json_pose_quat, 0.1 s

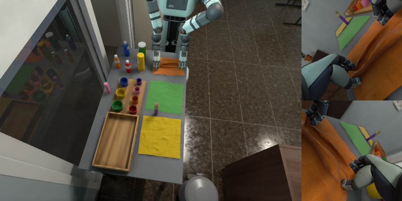R 450 -74 0, 2 0 -100, 98 18 2, 41, tips 13 13 104, 17 67 105, 3 68 105, -11 66 102. L 420 96 0, 2 0 -100, -99 -11 -2, 33, tips 13 -19 103, 18 -60 104, 3 -68 104, -10 -66 103. Base. Camera 1318 19 971, -49 -8 -87, -18 98 1
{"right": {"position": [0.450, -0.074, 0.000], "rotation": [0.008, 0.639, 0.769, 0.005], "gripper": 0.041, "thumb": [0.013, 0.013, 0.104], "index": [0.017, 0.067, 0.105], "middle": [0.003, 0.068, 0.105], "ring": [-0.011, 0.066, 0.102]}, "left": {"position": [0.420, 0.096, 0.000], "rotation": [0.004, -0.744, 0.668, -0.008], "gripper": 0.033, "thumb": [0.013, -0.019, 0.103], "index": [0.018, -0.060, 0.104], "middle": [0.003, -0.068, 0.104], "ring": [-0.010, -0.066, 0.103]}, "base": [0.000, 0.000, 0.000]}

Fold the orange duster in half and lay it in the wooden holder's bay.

{"right": {"position": [0.451, -0.074, -0.003], "rotation": [0.009, 0.639, 0.769, 0.006], "gripper": 0.043, "thumb": [0.013, 0.011, 0.104], "index": [0.018, 0.067, 0.105], "ring": [-0.011, 0.068, 0.102]}, "left": {"position": [0.421, 0.096, -0.004], "rotation": [0.006, -0.744, 0.668, -0.009], "gripper": 0.000, "thumb": [0.014, -0.040, 0.098], "index": [0.018, -0.049, 0.102], "middle": [0.003, -0.059, 0.103], "ring": [-0.010, -0.060, 0.103]}}
